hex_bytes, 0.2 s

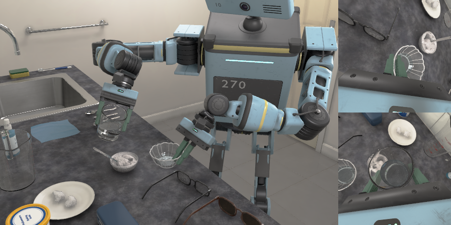R -184 483 971, -24 78 -58, -94 -33 -5, 75. L 25 578 916, -57 76 -31, -76 -33 56, 7. Camera 613, 0 41 91, 100 0 0

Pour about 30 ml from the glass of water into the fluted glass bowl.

7D891884179D873990754800801800800800800FFF
